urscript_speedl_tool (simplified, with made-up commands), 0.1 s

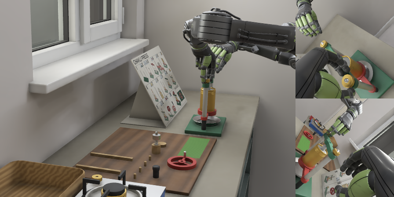R 305 380 2001, -44 80 -41, -36 -58 -73, 30, tips 15 25 124, 21 69 125, 4 70 125, -12 70 122, -28 72 109. L 227 372 1734, -2 100 0, -48 -1 -88, 33, tips 15 -23 124, 23 -70 125, 6 -70 126, -10 -40 63, -21 -39 57. Base. Camera 588, 1 25 97, 100 -2 0

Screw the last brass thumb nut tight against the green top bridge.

right: speedl(in_tool([0.000, 0.000, 0.000, 0.00, 0.00, 0.00]), a=5)
right: rq_move(174)
right: set_thumb([0.000, 0.000, 0.000])
right: set_index([0.000, 0.000, 0.000])
right: set_middle([0.000, 0.000, 0.000])
right: set_ring([0.000, 0.000, 0.000])
right: set_little([0.000, 0.000, 0.000])
left: speedl(in_tool([-0.007, 0.003, -0.001, 0.00, 0.01, -1.33]), a=5)
left: rq_move(171)
left: set_thumb([0.000, 0.000, 0.000])
left: set_index([0.000, 0.000, 0.000])
left: set_middle([0.000, 0.000, 0.000])
left: set_ring([0.000, 0.000, 0.000])
left: set_little([0.000, 0.000, 0.000])
set_base([0.000, 0.000, 0.00])
